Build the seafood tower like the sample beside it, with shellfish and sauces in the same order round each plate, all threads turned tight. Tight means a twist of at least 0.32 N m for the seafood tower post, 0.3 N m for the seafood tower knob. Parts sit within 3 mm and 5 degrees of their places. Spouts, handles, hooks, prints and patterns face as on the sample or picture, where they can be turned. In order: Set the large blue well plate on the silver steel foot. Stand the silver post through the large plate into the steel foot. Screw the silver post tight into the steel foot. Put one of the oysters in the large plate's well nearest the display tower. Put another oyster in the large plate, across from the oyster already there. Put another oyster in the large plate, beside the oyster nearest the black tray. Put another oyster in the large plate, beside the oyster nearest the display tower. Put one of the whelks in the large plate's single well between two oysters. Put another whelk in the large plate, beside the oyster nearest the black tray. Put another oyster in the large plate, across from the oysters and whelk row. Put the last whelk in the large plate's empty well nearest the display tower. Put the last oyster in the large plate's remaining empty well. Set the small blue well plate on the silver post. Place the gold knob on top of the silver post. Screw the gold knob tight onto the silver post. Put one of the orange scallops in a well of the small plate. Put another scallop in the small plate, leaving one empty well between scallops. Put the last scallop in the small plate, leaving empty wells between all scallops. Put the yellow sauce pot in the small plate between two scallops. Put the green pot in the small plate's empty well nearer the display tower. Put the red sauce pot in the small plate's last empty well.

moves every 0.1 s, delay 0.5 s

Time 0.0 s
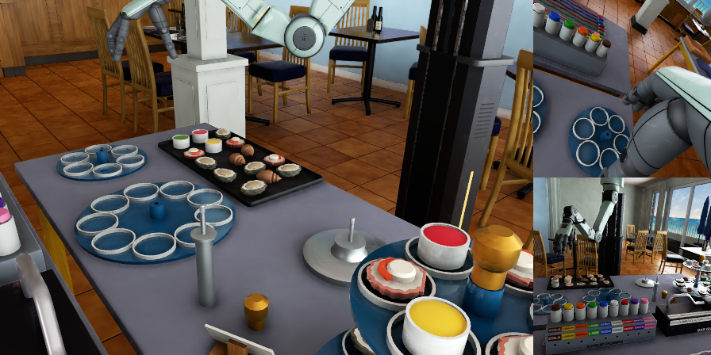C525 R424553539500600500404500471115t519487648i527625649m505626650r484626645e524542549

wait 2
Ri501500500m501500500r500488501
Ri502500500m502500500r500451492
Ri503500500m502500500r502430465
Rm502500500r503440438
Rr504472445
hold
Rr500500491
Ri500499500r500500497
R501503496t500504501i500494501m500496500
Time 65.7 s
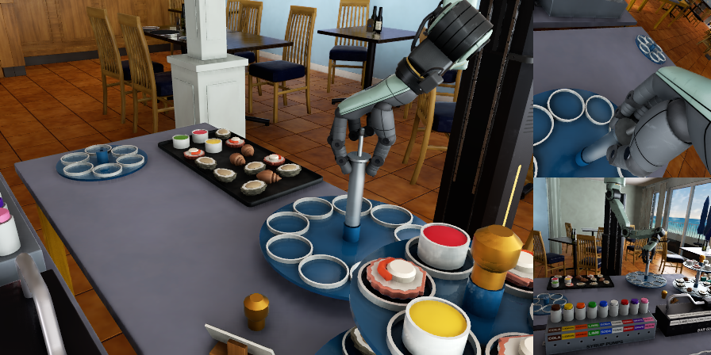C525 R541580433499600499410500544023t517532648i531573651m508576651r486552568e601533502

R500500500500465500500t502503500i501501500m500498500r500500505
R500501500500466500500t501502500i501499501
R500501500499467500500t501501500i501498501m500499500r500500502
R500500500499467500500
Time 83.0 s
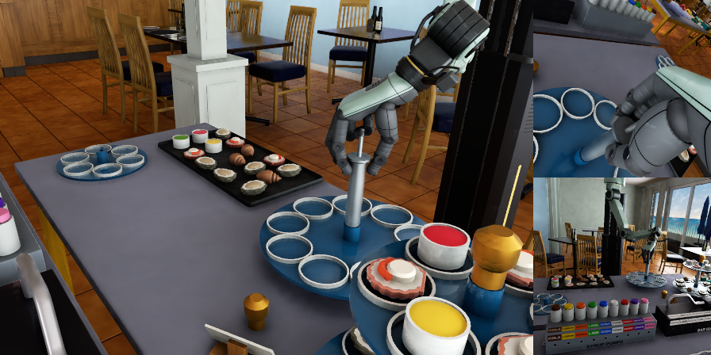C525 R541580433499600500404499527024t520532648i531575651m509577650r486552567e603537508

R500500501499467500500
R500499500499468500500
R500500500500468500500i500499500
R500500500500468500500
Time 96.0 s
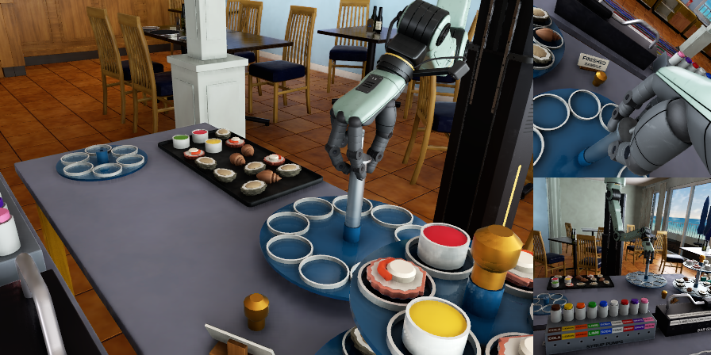C525 R542581432500600498410499457012t518537647i533566649m500572650r486551568e605546526

R504500505501534499500t507531488m503474487
R505499505501520499500
R505499504500512499500t509530488i493483492m499473488
R505499504500509499500i492482492m495473489
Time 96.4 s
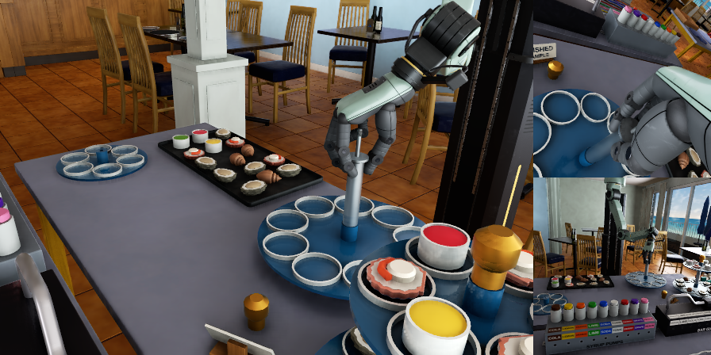C525 R541581432499600498401499511014t515538647i531567649m502575651r486552567e604541515

R505499505499509499500
R506500504499509499500t513530489i495483492m501471487
R507499502499506499500
R507499501499503499500
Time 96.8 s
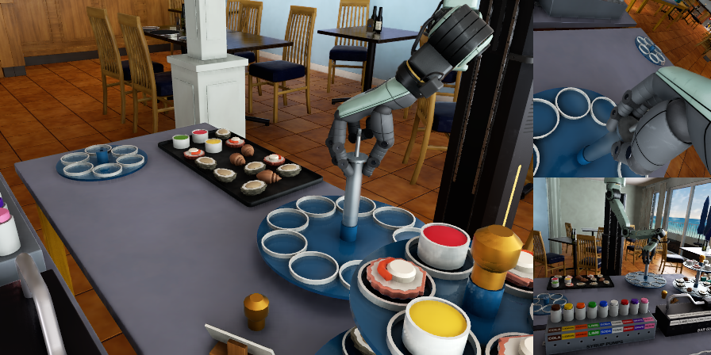C525 R541581433499600500414499550014t514539647i534566649m512579651r486552567e601533502

Rt513530489i495482492m497472488
hold
Rt514530488m496471487
R502499501500500500500i493481491
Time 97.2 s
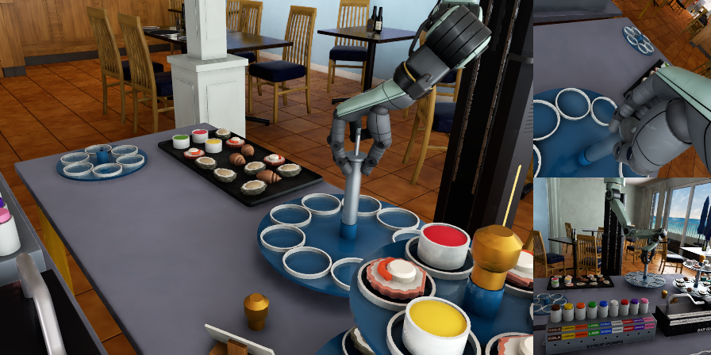C525 R540581434499600501420498560014t512539647i532566649m508579652r486552567e599530499

Rt514529488m499467484
hold
Rt515531488m502469484
hold
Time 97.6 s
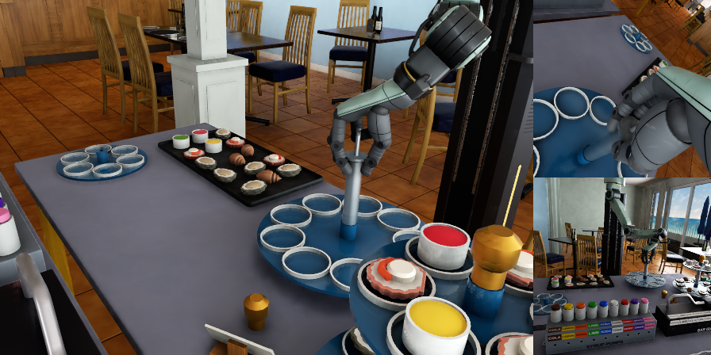C525 R540581433499600501421499561014t514540647i534566649m509579652r486552567e599530498

Ri493481491m499471485
R501499500500500500500t514532487m499472486
Ri491480490m497472487
Ri489480490m494474488
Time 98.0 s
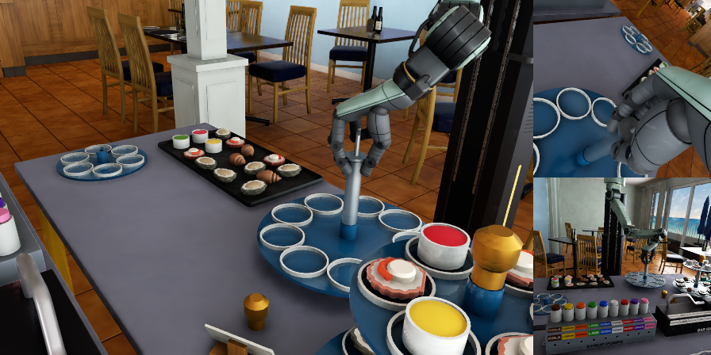C525 R540581434499600502420498560013t515539647i533565648m506577651r486552567e599530498

hold
hold
Rt515532487i494481491m496472487
hold
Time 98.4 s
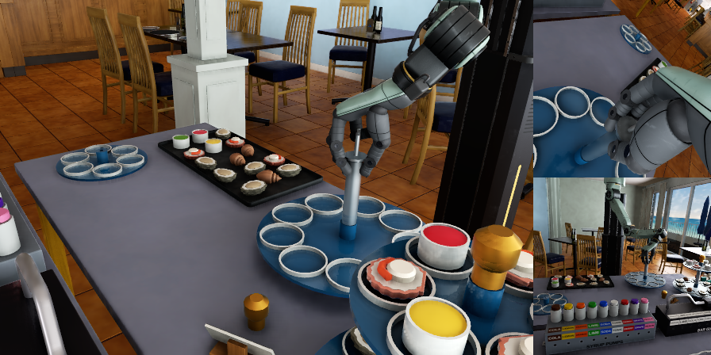C525 R540581434500600502420498560013t519538648i537564648m513577651r486552567e599530498

Rt515529490i496483493m500476489
Rt508514497i499492497m506488495
Rt501500500i501500500m504501500
Rt499500500i499501500m501501500
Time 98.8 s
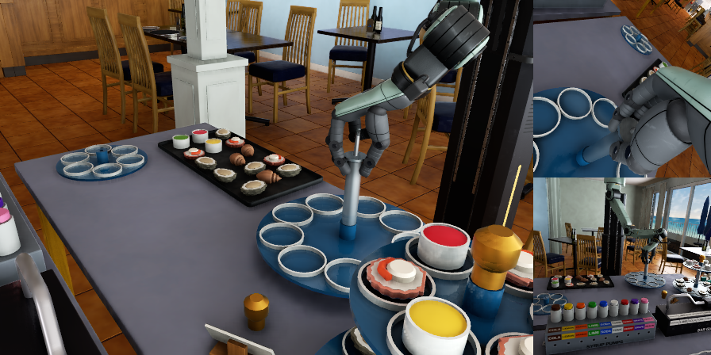C525 R540581433499600502420498560015t516538647i531566649m509577652r486552567e598529497

Rt499499500m501501500
Ri499500500
Rt500498499i499501499m501501499
Rt501495500i500506500m500503499r500499502
